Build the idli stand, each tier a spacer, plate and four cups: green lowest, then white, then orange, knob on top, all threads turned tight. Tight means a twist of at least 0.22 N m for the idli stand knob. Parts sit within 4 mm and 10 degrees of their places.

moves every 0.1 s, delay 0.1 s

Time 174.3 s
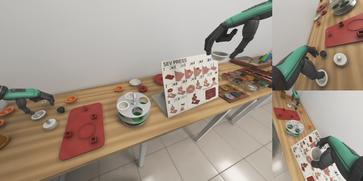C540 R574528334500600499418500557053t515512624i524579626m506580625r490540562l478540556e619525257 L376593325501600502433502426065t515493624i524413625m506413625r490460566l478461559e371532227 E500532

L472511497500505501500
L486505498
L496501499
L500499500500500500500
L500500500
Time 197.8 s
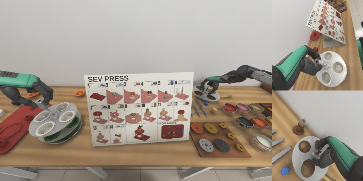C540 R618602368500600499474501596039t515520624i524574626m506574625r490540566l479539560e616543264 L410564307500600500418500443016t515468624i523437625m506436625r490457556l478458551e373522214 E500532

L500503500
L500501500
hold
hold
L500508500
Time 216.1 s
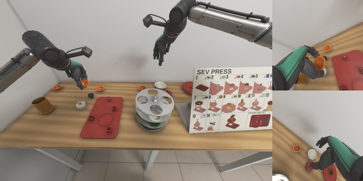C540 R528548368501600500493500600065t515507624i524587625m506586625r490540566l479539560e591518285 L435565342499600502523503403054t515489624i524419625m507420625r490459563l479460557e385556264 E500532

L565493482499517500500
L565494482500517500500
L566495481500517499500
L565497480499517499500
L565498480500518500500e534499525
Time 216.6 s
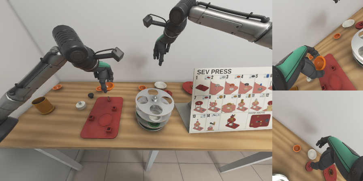C540 R528548368501600500493500600065t515507624i524587625m506586625r490540566l479539560e591518285 L470562332500600502493502400054t515489624i524419625m507420625r490459563l479460557e399559278 E500532

L564500480500518500500e529489522
L560502480500517499500e528489519
L554504482500516499500e529495516
L542505486500513499500
L528504490500510499500
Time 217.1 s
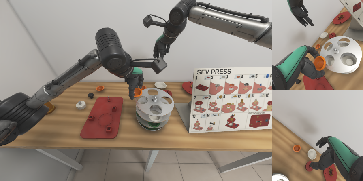C540 R528548368501600500493500600065t515507624i524587625m506586625r490540566l479539560e591518285 L500563323500600502463502407054t515489624i524419625m507420625r490459563l479460557e415556290 E500532

L514503495
L504501498500502500500
hold
hold
L500507502500500499500
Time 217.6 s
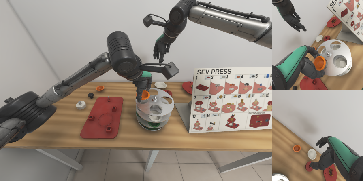C540 R528548368501600500493500600065t515507624i524587625m506586625r490540566l479539560e591518285 L506564321500600502457502410054t515489624i524419625m507420625r490459563l479460557e420557291 E500532

L500515504
R500500500 L500517503
L500512501
L500506499t501497500m500502499r500500499
L500502499
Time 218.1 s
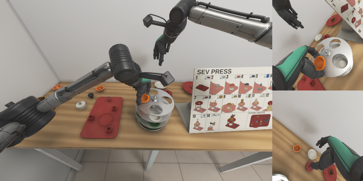C540 R528548368501600500493500600065t515507624i524587625m506586625r490540566l479539560e591518285 L506571322501600502457502410054t515489624i524419625m507420625r490459563l479460557e419560290 E500532

hold
hold
R500500500500499500500 Lt500498500m500501500
R500499500500498500500 Lt499500500i500501500m500500501
R500499500500498500500 Lt500501500i500499500m500499500
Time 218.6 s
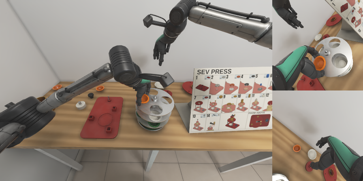C540 R528548368501600500492500600065t515507624i524587625m506586625r490540566l479539560e591518285 L506571322501600502457502410054t516489624i524419625m507420625r490459562l479460556e418560290 E500532

Lt500502500i500498500m500498500
Lt500503500i500497500m500497499
L500498500t500503500i500496500m500497500
L500490500t500503500i500496500m500496500r500500502l500500501
R500499500 L498482502
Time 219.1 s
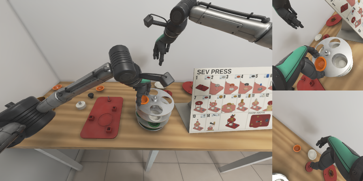C540 R528548368500600500491500600065t515507624i524587625m506586625r490540566l479539560e591518285 L506570322501600502457502410061t515492624i524416625m507416625r490459562l479460556e418560290 E500532

R500492503500498500500 L491478507r500500502l500500502
R500487508500495500500 L481482515m500499500r500500502
R497493512500490500500 L468491525
R493506515500487500500 L459502533l500501501
R486524514500489500500 L453511538r500501501
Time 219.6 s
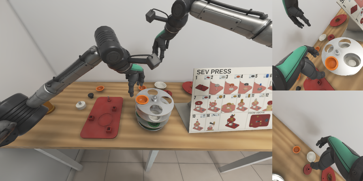C540 R528546372500600500481500598065t515507624i524587625m506586625r490540566l479539560e589518287 L496563330501600502457502410065t515494624i524414625m507414625r490459565l478460559e415556289 E500532

R481538512e491512507 L452517539
R477550510501501500500 L452521539
R476556510501506501500 L453523538l501500500
R477563510500509501500 L453525537500499500500
R480563511500510500500e479523511 L454526537
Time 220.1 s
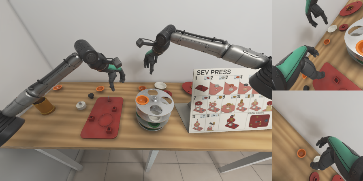C540 R517569378500600500479500598065t515507624i524587625m506586625r490540566l479539560e583526292 L472573350501600501457502410065t515494624i524414625m507414625r490460566l478461559e401560280 E500532

R485559510500509500500e479520509 L454527537e489502491
R489553509501508500500e481520507 L454528537
R493541505501505500500e487517504 L454526537
R497530502e493513502 L455528535
R500516501500501500500 L458527533
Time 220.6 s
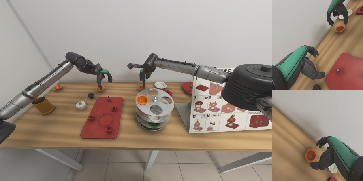C540 R511596382500600500492500600065t515507624i524587625m506586625r490540566l479539560e573536296 L447587369501600501457501410065t515494624i524414625m507414625r490460566l479461559e397561276 E500532

L463524530
L472517523
L481511515
L492505507
R500499499 L498502502
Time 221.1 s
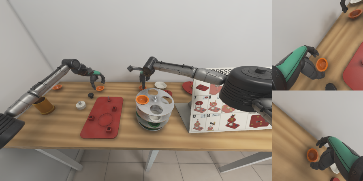C540 R511599382500600500492500600065t515507624i524587625m506586625r490540566l479539560e572538296 L432597381501600501457501410065t515494624i524414625m507414625r490460566l479461559e401562279 E500532

hold
hold
hold
hold
R501508500 L500507501
R501516500 L500515501
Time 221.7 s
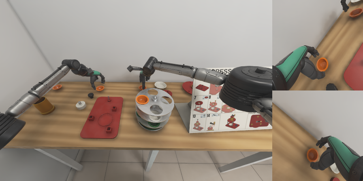C540 R511599382500600500492500600065t515507624i524587625m506586625r490540566l479539560e572538296 L432597381501600501457502410065t515494624i524414625m507414625r490460566l479461559e401562279 E500532

R500519500 L500517501
R500514500 L500513501
R500507500 L500507500500500501500
R500503499 L500503499
R500500499
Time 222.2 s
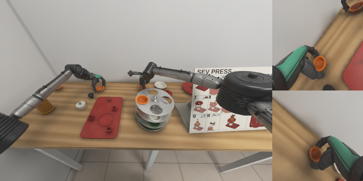C540 R511606382500600500492500600065t515507624i524587625m506586625r490540566l479539560e571542296 L432604382500600501457501410065t515494624i524414625m507414625r490460566l479461559e402564279 E500532

hold
Rt500503500i500497500m500497500 L500499500t500497500i500504500m500503500
Rt500506500i500491500m500492500 L500499500500501500500t500492500i500506500m500508500
R501499500i500495500m500495500 L500499500500502500500t500489500i500506500m500505500
Rt500505500i500495500m500495500 L500499499500502500500t499495500i500506500m500505500
Rt500501500i500499500m501500500 Lt499500500i500501500m500501500
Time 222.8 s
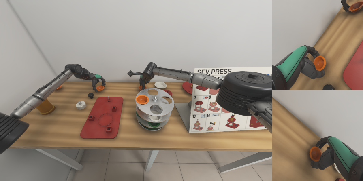C540 R511606382500600500492500600055t515511624i524581625m506581625r490540566l479539560e571542296 L431604382500600501456501410054t515488625i524418625m507419625r490460566l479461559e402564279 E500532

Rt500503500i500498500m500499500r500500498l500500499 Lt500499500i500502500m500502500r500500499l500500499
Rr500500497l500500498 Lt501497500i500501500r500500498l500500498
Rt500504500m500498500l500500497 Lt501496500r500500497
R500498500r500500498 L500498500l500500498
R500489499 L501488499500499500500
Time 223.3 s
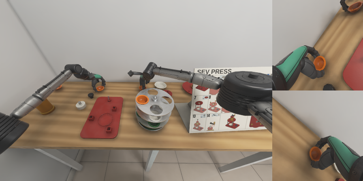C540 R511606382500600500492500600054t515511624i524581625m506581625r490540564l479539558e571542296 L431604382500600501455501411054t515489625i524419625m507420625r490460564l479461558e402564279 E500532

R501478498500499500500 L502476497500498500500r500499499
R504464495500498500500 L509464487
R508453491500496500500e517477495 L518457476500500499500
R514445485500495500500e525473491 L528458464500502499500
R517443480500495500500e528474488 L534464457500503500500
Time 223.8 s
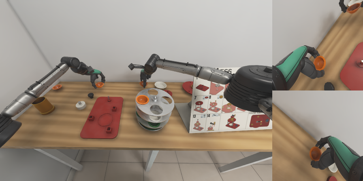C540 R513592380500600500489500599054t515511624i524581625m506580626r490540563l479539557e576536295 L435591377500600501457501410054t515488625i524419625m507419625r490459562l479461556e398561277 E500532

R520444477500495500500e530477485 L537474454500503500500
R521444476500495500500e528479484 L535480457499504500500
R521444476499496500500e525480483 L528488465
R520444475499496500500e522481483 L519492476499502499500
R518444475499496500500e518481483 L510496487e497497498
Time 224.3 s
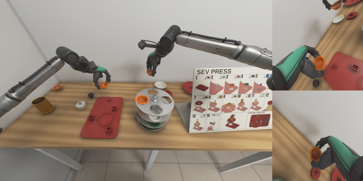C540 R522563369500600501481499598054t515511624i524581625m506580626r490540563l479539557e590524287 L452578356500600502452502412054t515488625i524419625m507419625r490459562l479461556e392560272 E500532

R517444475499496500500e514482485
R515446478500496500500e510483487
R513453481500496499500e506485490
R509464485499497499500e503489493
R506474490499498500500e501490495 L500499500500501500500
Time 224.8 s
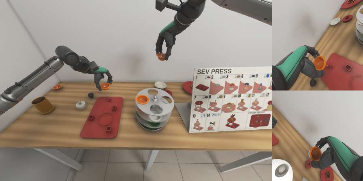C540 R531536358500600501474499597054t515511624i524581625m506580626r490540563l479539557e598515280 L455577353501600501452502413054t515488625i524419625m507419625r490459562l479461556e391559271 E500532

R503488495
hold
hold
hold
Rt501503500i500498500r500501499 B500500499
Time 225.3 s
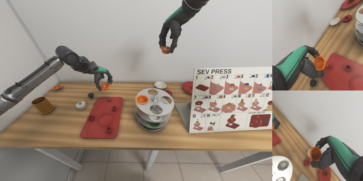C540 R532529355500600500472500596054t515511624i524581625m506580626r490540563l479539557e598512278 L455577353501600501451502413054t515488625i524419625m507419625r490459562l479461556e391559271 E500532

B500503491
B500508476
B500513458
B500517444
R499499499 B500521434
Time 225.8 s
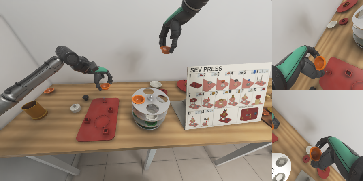C540 R532529355500600500472500596054t516511624i524580625m506580626r490541562l479539556e597512280 L455577353501600501451502413054t515488625i524419625m507419625r490459562l479461556e391559269 E500532

B500522430
B500521431
B500519437
B500516448
B500511463
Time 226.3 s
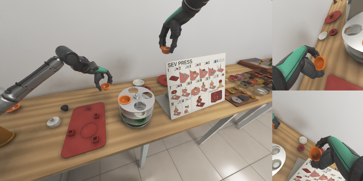C540 R532529355500600500472500596054t516511624i524580625m506580626r490541562l479539556e598512280 L455577353501600501451502413054t515488625i524419625m507419625r490459562l479461556e391559269 E500532

B500506481
hold
L501499500
hold
hold
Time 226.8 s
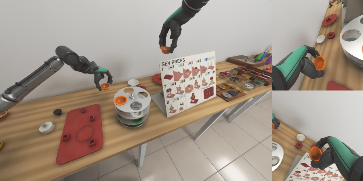C540 R532529355500600500472500596054t516511624i524580625m506580626r490541562l479539556e598512278 L455577353501600501451502413054t515488625i524419625m507419625r490459562l479461556e391559271 E500532

hold
L502490497
L507479492
L516470483t502496500i499502500r500500499
L525467474
L533468466
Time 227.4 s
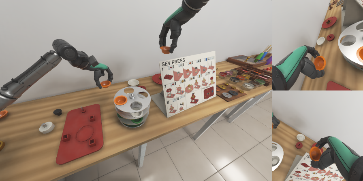C540 R532529355500600500472500596054t516511624i524580625m506580626r490541562l479539556e598512278 L458570349501600501451502413054t516488625i524419625m507419625r490459562l479461556e392557272 E500532

L538472462
L542477460t499497500m500502500
L544482460
L546490460
L547498461500499500500
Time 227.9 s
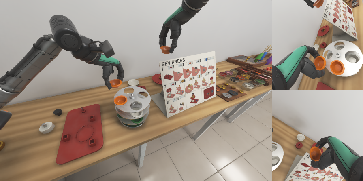C540 R532529355500600500472500596054t516511624i524580625m506580626r490541562l479539556e598512278 L478556330501600502451502413054t516488625i523419625m507420625r490459562l479461556e399553280 E500532

L543508465
L536516471
L524520480e513505506
L513518489
L505511496
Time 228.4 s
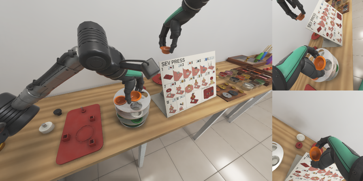C540 R532529355500600500472500596054t516511624i524580625m506580626r490541562l479539556e598512278 L497561314501600502452502412054t516489625i523419625m507420625r490459562l479461556e410554288 E500532

hold
hold
hold
L499507500
L499515500
